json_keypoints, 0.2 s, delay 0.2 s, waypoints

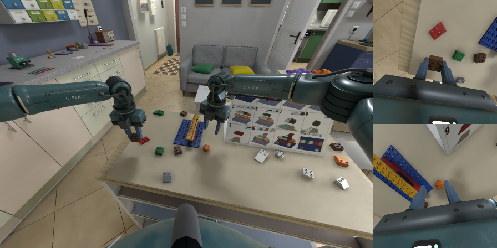R 547 -109 111, 0 1 -100, -64 -77 0, 45. L 501 209 112, 0 0 -100, -10 -100 0, 30. Base. Head 0 40. Camera 114 0 503, 76 0 -64, 0 -100 0
{"right": {"points": [546.8, -110.0, 230.6, 567.5, -84.0, 110.8, 525.9, -134.5, 110.5]}, "left": {"points": [501.9, 209.1, 231.9, 498.9, 183.7, 112.0, 503.8, 233.6, 111.8]}, "base": [0.0, 0.0, 0.000], "head": [0.000, 0.700]}

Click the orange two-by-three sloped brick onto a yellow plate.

{"right": {"points": [509.2, -196.5, 242.7, 538.9, -182.0, 122.8, 479.3, -208.9, 122.6]}, "left": {"points": [495.7, 197.2, 245.4, 494.7, 186.3, 125.4, 495.6, 207.3, 125.4]}, "head": [-0.013, 0.709]}
